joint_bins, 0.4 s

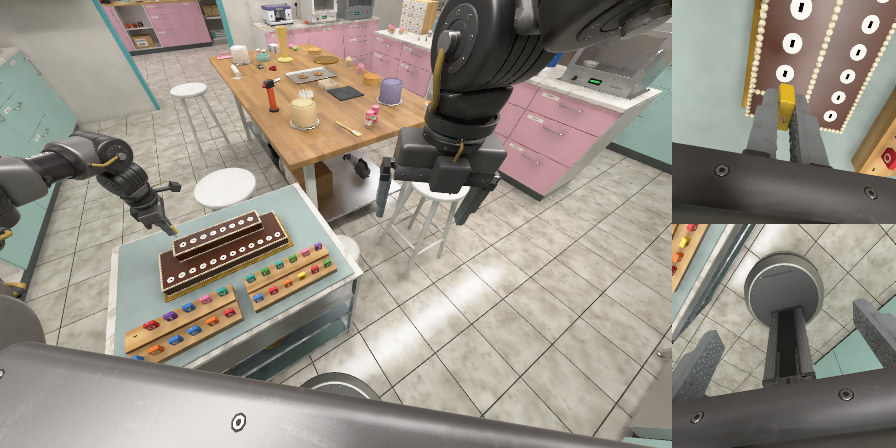R joints 156 8 -127 122 -34 44 -156, 378 -86 498, 0 0 -100, 0 -100 0, 110. L joints 89 62 -106 67 -74 6 44, 502 601 184, 0 0 -100, -79 -61 0, 11. Torso joints 859. Camera 127 11 750, 64 9 -77, 13 -99 0

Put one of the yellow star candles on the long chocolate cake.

128 128 128 128 128 128 128 255 120 126 128 124 136 128 129 0 128
